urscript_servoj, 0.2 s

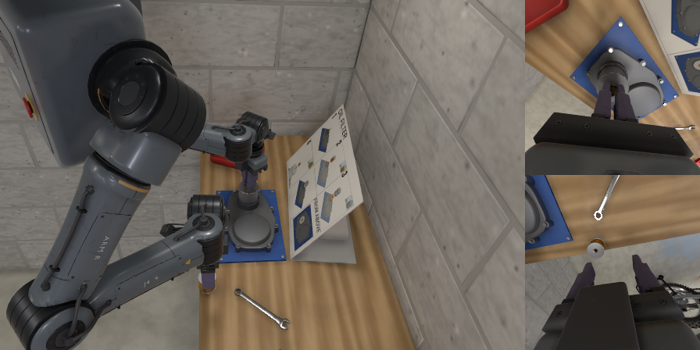R joints -48 9 -2 133 -48 -83 86, 136 -203 1001, 0 0 -100, -51 -86 0, 70. L joints 12 -9 -43 76 68 -92 160, 408 11 969, 0 0 -100, 7 -100 0, 12. Torso joints 760. Base. Camera -156 -711 1879, 47 55 -69, 80 -59 7
servoj([-0.8294, 0.1658, -0.0283, 2.3249, -0.8292, -1.4488, 1.5059]) # right
rq_move(65) # right
servoj([0.2055, -0.1557, -0.7443, 1.3269, 1.1874, -1.5989, 2.7851]) # left
rq_move(223) # left
set_torso([0.760])
set_base([0.000, 0.000, 0.0000])

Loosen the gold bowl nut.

servoj([-0.8288, 0.1667, -0.0291, 2.3244, -0.8289, -1.4490, 1.5065]) # right
servoj([0.2076, -0.1543, -0.7507, 1.3283, 1.1920, -1.6030, 2.7872]) # left
rq_move(182) # left
set_base([0.000, 0.000, 0.0001])
